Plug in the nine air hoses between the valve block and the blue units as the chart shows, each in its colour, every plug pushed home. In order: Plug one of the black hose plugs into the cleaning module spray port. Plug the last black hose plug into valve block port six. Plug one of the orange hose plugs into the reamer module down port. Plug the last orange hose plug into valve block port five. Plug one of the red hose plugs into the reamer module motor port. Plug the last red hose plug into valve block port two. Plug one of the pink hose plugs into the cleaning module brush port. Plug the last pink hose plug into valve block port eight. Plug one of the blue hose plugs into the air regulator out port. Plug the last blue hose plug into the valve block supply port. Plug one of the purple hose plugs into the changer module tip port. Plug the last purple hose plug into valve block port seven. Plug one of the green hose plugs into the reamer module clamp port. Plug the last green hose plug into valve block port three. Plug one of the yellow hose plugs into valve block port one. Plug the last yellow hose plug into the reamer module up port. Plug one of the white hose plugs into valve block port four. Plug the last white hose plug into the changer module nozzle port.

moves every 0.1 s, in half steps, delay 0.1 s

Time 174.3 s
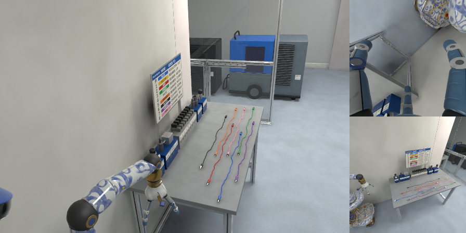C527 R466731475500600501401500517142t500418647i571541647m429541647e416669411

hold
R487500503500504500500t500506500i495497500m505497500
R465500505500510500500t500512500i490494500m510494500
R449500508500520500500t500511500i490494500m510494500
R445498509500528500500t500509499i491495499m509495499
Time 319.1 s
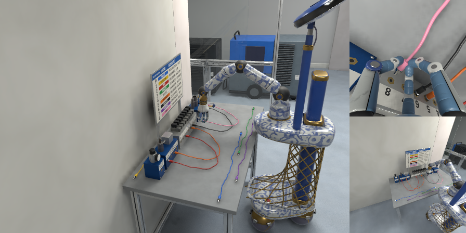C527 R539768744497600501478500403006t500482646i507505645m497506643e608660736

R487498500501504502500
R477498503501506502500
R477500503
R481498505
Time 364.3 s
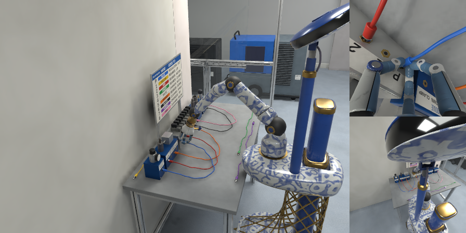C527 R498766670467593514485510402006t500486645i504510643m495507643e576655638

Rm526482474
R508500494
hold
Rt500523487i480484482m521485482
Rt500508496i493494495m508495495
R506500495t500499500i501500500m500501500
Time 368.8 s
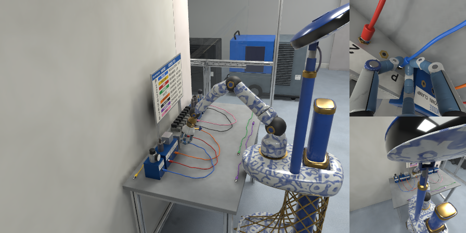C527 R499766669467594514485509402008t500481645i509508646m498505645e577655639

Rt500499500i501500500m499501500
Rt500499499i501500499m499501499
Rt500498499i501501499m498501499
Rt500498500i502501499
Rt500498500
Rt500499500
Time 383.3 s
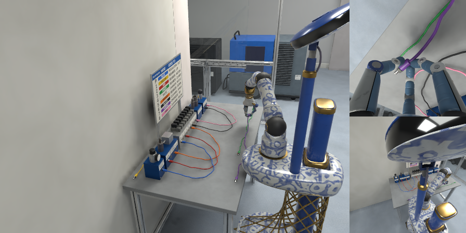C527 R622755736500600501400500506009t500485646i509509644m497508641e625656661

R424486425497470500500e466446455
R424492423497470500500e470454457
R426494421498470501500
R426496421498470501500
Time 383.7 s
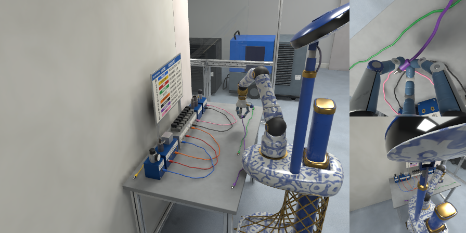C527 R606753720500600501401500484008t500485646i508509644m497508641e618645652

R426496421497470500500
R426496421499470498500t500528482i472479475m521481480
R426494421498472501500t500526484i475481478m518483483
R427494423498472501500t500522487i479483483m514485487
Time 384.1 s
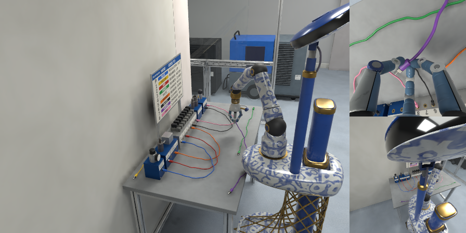C527 R590752703500600501407501463008t500485646i509509644m497508641e613638643

R425496424498470501500t500524486i477482481m516484485
R425496424499470498500t500523487i478483482m515485486
R427494423499470498500i478483483m514485487
R427494423498472501500
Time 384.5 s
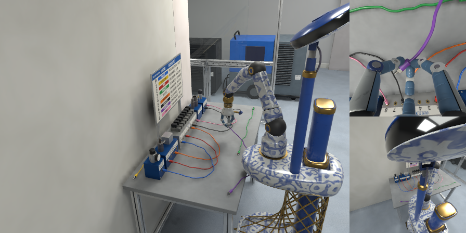C527 R574751687501600501417501444009t500485646i509509644m497508642e607634635

R431496428498474501500
R437498435498476501500
R451496450498480501500
R465496464498486501500
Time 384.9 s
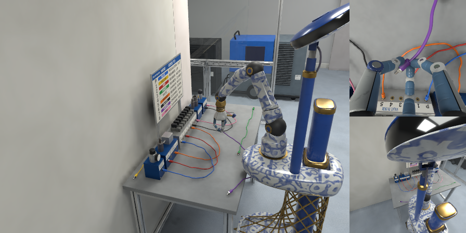C527 R560751672500600500429500429009t500485646i509510644m497508642e603633631

R482498481500492500500
hold
hold
hold
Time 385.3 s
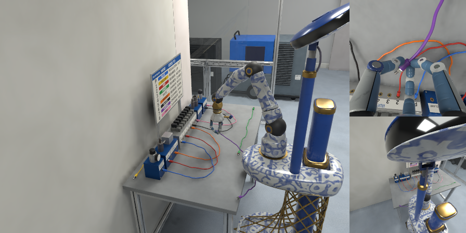C527 R557750669500600501433500426009t500485646i509510644m497508642e602633630

R500500500
B500497500
B500490500
B500482500
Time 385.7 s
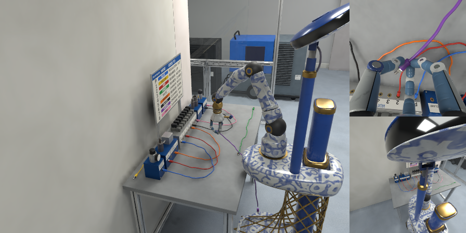C527 R557750669500600501433500426009t500485646i509510644m497508642e603633631

B499475500
B499468500
B499461500
B499456500
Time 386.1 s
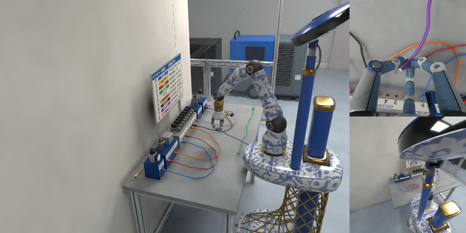C527 R562750680500600501433500426009t500485646i509509644m497508642e608633643

B499451500
B499448500
B499445500
B498443500
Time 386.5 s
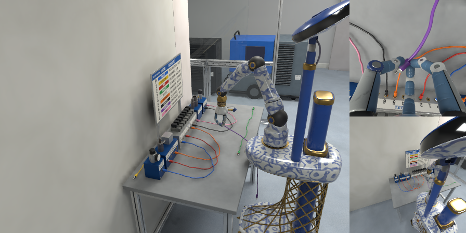C527 R570750700500600501433500426009t500484646i509509644m497508642e616633664

B498443500
B499443500
B499447500
B499449500
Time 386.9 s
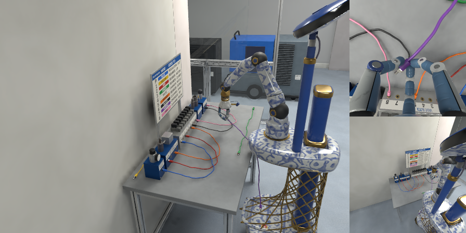C527 R579750722500600500433500426009t500484646i509510644m497508642e626633685

B499452500
B499458500
B499464500
B499471500
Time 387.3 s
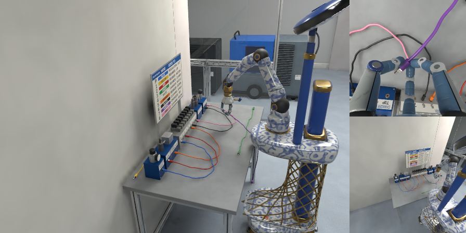C527 R587750739500600500433500426009t500484646i509509644m497508642e633633702

B499478500
B499486500
B500493500
hold
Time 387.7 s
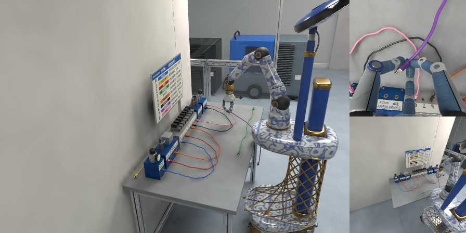C527 R590750747500600500433500426009t500484646i509509644m497508642e635633708

hold
hold
hold
R479504509500496500500
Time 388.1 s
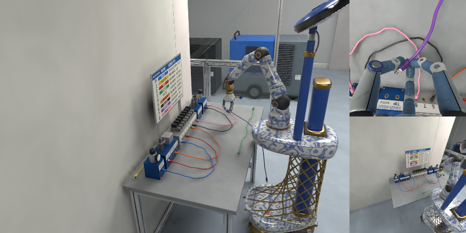C527 R590750747500600500433500426009t500484646i509509644m497508642e635633708

R457508520500490500500
R436514529501480502500
R423518535501470502500
R417522537501466502500t500524486i476482481m516484485
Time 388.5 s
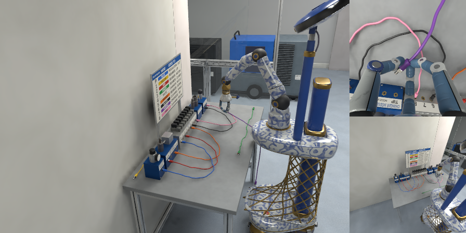C527 R580752752500600501441500419009t500484646i509509644m497508642e629640714

R416524540503466503500t500527484i473480477m519482482
R418526539503466503500t500530481i471479473m522481478
R420530534503466503500t500531480i469478471m523480476
R426538532503468503500t500531479
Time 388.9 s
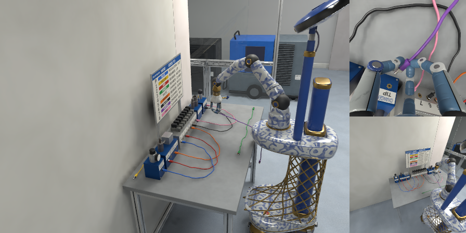C527 R563758760499600501464500407008t500485646i509509644m497508642e619653723

R436542529501470504500
R452538521501476504500
R467532514503482503500
R484518505t500529482i472479474m521481479
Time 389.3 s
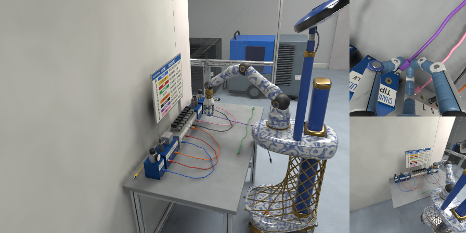C527 R550766765498600501483500402008t500485646i508509644m497508642e612665727

Rt500524487i478483482m515485486
Rt500523487i479483483m515485487
R501498502501500502500
hold
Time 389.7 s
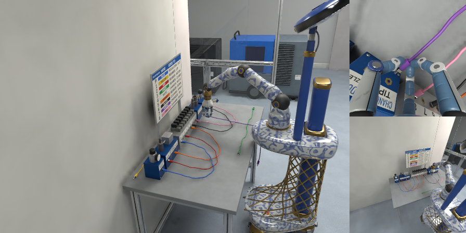C527 R549767766497600501485501401009t500484646i509509644m497508642e612666728

R500500500
hold
hold
hold
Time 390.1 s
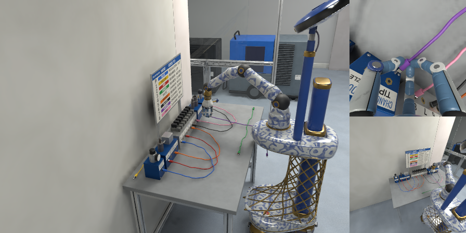C527 R549767766497600502485501401009t500484646i509509644m497508642e612666728

R496498501
R478498505499498498500
R461496506498498494500
R464498506
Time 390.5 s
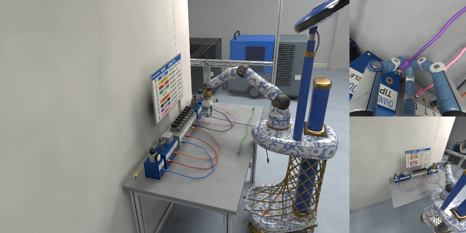C527 R546767766498600501486501401009t500484646i509509644m497508642e609670727

R478500505
R489500506
R489500506500498503500
R490500503504498507500
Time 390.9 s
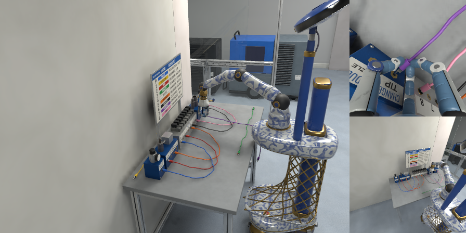C527 R542767767499600500486500401009t500484646i509509644m497508642e606674727

R496500501506500513500
R497498500504502512500t500526484i475481478m518483483
Rt500529481i472480474m521482479
Rt500532479i469478470m523480475
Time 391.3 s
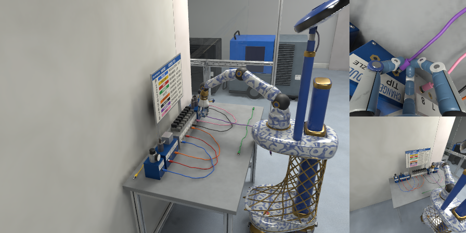C527 R541767768492600503486502401008t500484646i509509644m497508642e608671728

hold
hold
R497498500506502513500
R499496498510504525500
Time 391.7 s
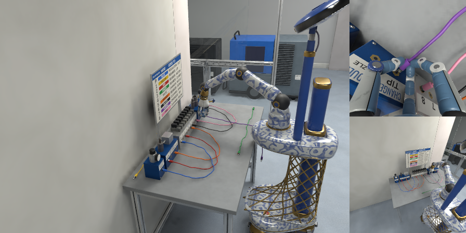C527 R541767768492600503486502401008t500485646i509509644m497508642e610669728

R500494497511502532500
R502494499511502532500
R500494500511502532500
R497494500511502530500
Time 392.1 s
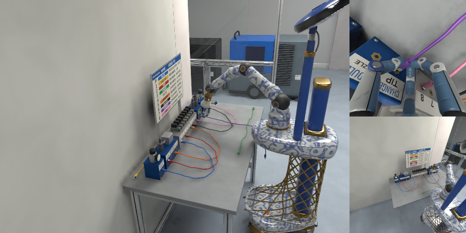C527 R541767767471595512483507402008t500485646i508509644m498509642e617660728

R493492504505502509500
R487492506497500490500
R481494508496500488500
R479496506
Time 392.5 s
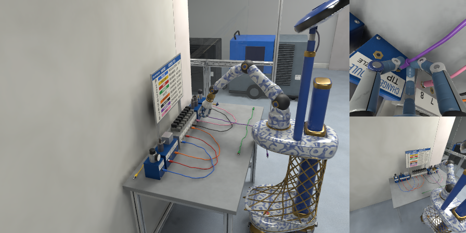C527 R540767768469594513482507402008t500485646i508509644m498509642e616661728

R478496508
R475496510
R477498506
hold
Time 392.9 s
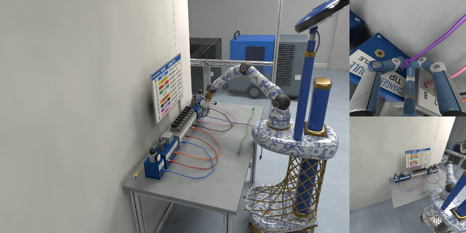C527 R538767769470595512481507402009t500485646i509510644m499509641e615663728

R490496500
R499496498
R503498497
R505496496
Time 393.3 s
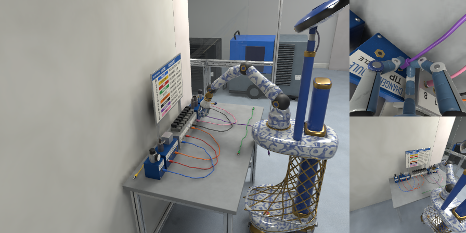C527 R538767769469594513481507402008t500485646i508509644m498508642e616661728

hold
hold
hold
hold
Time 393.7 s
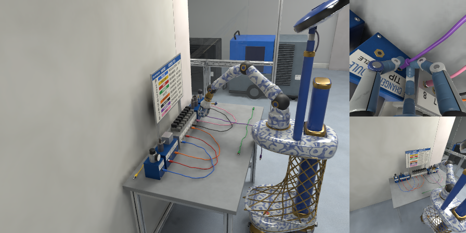C527 R539767768469594513482507402008t500485646i508509644m498508642e616661728

R502498499
hold
hold
R502498499
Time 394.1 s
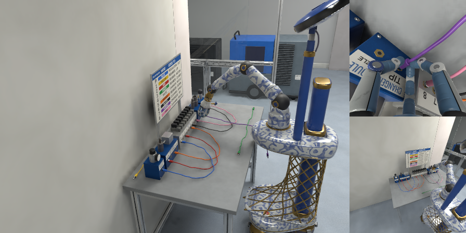C527 R539767768469594513482507402008t500485646i508509644m498508642e616661728

hold
hold
hold
hold
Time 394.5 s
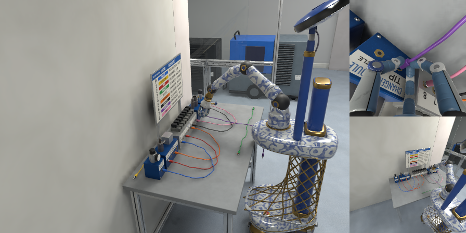C527 R539767768469594513482507402008t500485646i508509644m498508642e616661728

hold
Rt500530480i471480474m523482477
Rt500520489i482486486m512489489
Rt500504498i500496499m496499501
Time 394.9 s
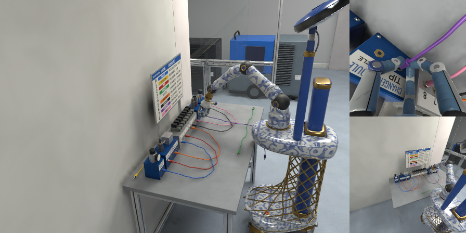C527 R539767768469594513482507402008t500485646i508509644m498508642e616661728

Rt500495500i509502502m487504504
Rt500495500i511502503m487504505
Rt500496500i511501503m488502504
Ri509501502
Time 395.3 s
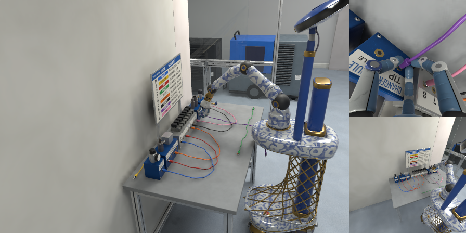C527 R539767768469594513482507402021t500480646i515511646m487511646e616661728

Rt500500501i505500501m495499501
Rt500501500i502500500m495499501
Ri498499500m494499501
Ri497499500m494498501
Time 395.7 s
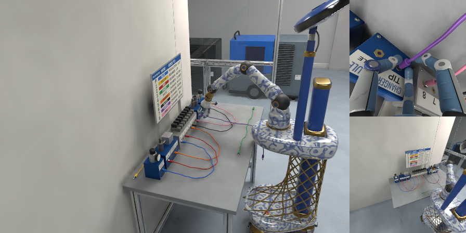C527 R539767768469594513482508402026t500479647i521511647m485511646e616661728

R498498501m493498501
Rm493498501
Ri498500499
Rm492498501
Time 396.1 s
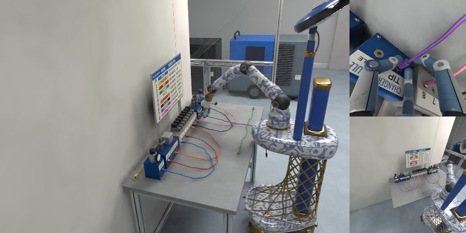C527 R539767768469594513482508402024t500480647i519511647m485511646e616661728

Ri498499499
Rm491498501
hold
hold
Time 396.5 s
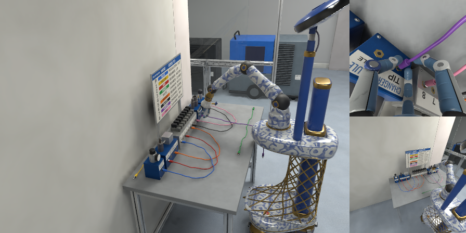C527 R539767768469594513482508402024t500480647i518511647m484510646e616661728

Rm491498502
Rm490498502
hold
Ri499499499m490498502
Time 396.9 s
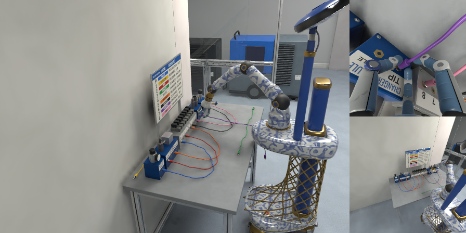C527 R539767768469594513482508402024t500480647i517511647m484511646e616661728

hold
hold
Rm489498502
Ri500499500
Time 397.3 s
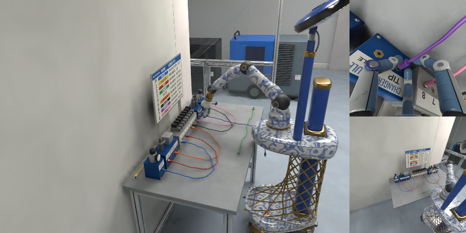C527 R539767768469594513482508402024t500480647i517510646m483511646e616661728

Rm489497502
hold
hold
hold
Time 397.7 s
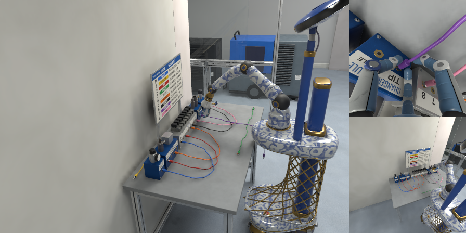C527 R539767768469594513482508402024t500480647i517510646m483510647e616661728

Rm489497502
Ri501499500
hold
hold
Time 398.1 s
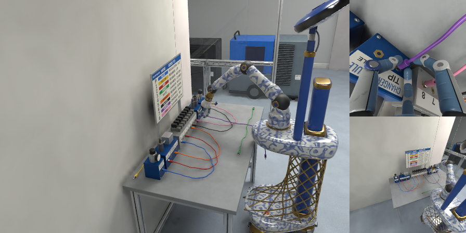C527 R539767768469594513482508402024t500480647i517510646m483510647e616661728

hold
Rm488497501
hold
hold
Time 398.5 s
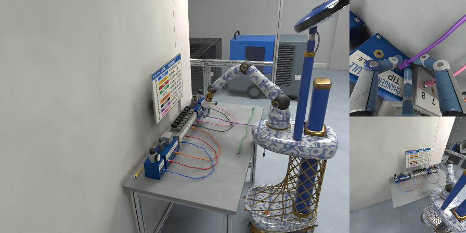C527 R539767768469594513482508402024t500480647i517510646m483510647e616661728

Ri501500501
hold
Rm488497502
hold
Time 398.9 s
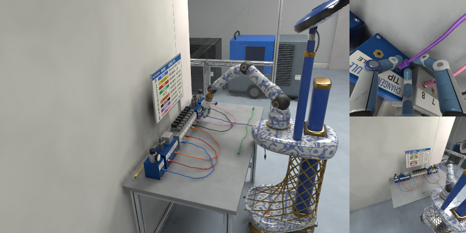C527 R539767768469594513482508402025t500480647i518510647m483510646e616661728

Ri500500499m488497502
hold
Rm488497502
hold
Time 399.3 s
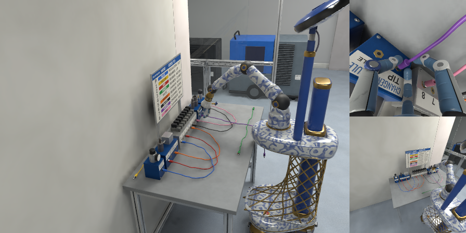C527 R539767768469594513482508402025t500480647i518510646m483510647e616661728

hold
Rm488497502
hold
hold
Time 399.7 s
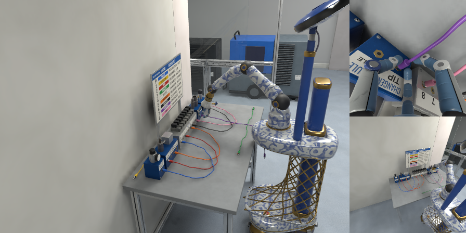C527 R539767768469594513482508402025t500480647i518510646m482510647e617661728

Ri500500501
hold
hold
R511476494499498498500t500496500i503502500m484499501
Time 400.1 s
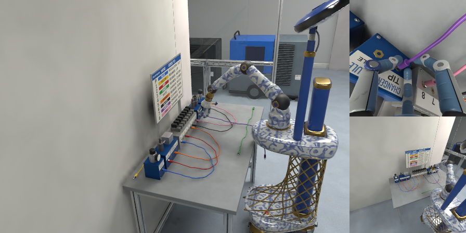C527 R539767768469594513482508402025t500480647i518510647m482510647e617661728

R526454481497492497500m483500501
R540444454497482497500
R547448428498476494500m502503499
R545460406496472493500m510502499
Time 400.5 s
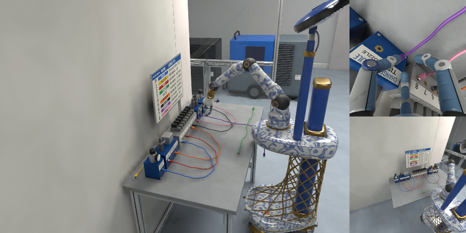C527 R545758761469595510491507401039t500476647i521512647m467510648e625650724

R539472396496472493500m511502499
R535482391498472491500
R533488388498470491500
R530492388498470491500
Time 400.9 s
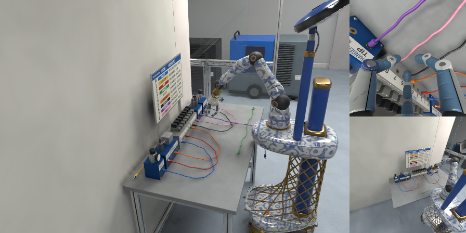C527 R553753740473596504511507401034t500476647i521512647m478513647e630640716

R527494388498470491500
R526496386498470491500
R526496386498472491500
R527496388499472493500
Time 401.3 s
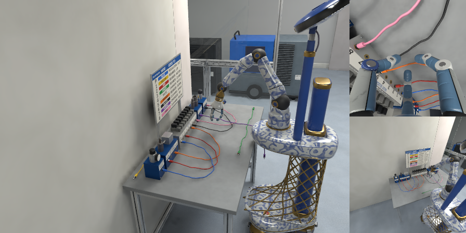C527 R559752716478598498532505406033t500476647i521512647m478513647e631634707

R527496388499470493500
R527498388501470492500
R526498389501472492500
R524496387501472492500
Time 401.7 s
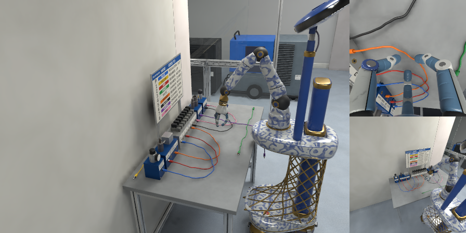C527 R565751692484599496551504414033t500476647i521512647m478513647e630630697

R527496388502472493500
R527496388502472493500
R527498388502472493500
R526498389501470494500
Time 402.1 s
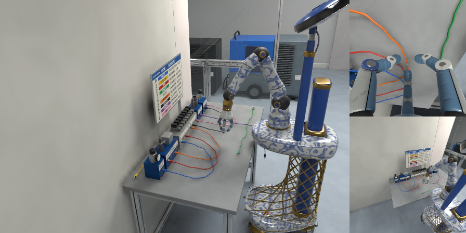C527 R570751668490599495568503426033t500476647i521512647m478513647e628628688

R526498389502470493500
R527498390502472493500
R526500389503472495500
R524502387503472495500
